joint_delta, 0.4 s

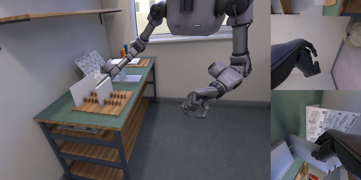R joints -12 43 63 -17 -75 40, 178 -776 911, -77 -44 -46, 54 -84 -10, 10, tips 15 34 124, 22 60 125, 5 59 125, -12 57 121, -30 55 109. L joints -15 9 128 34 -45 -81, 480 244 1025, 80 20 -57, -38 90 -21, 6, tips 16 -31 108, 22 -62 110, 5 -43 74, -11 -40 66, -27 -38 59. Torso joints 577. Base. Camera 939 439 1417, -59 -66 -47, -70 71 -11

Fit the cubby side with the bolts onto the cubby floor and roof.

R487499519503487504490t504534483i498480492m500487493r500496498l499499500 L499502500500501502501t500501500i500500500m500500500r500500500l500500500 B500500500
